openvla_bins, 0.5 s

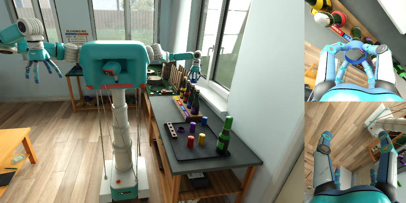R -515 -122 786, -2 90 44, 99 -5 14, 126, tips 0 -73 123, 72 0 123, 0 72 123, -72 0 123. L 373 -198 1474, -2 89 45, 100 -1 7, 52, tips 0 32 123, 31 0 123, 0 -33 123, -34 0 123. Base. Camera 793, 2 -90 -44

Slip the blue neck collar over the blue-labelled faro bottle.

128 128 128 128 128 128 255 128 128 128 128 128 128 128 128 128 128 128 128 128 166 148 128 128 128 99 128 128 128 128 128 128 128 128 128 128 128 128 128 128 128
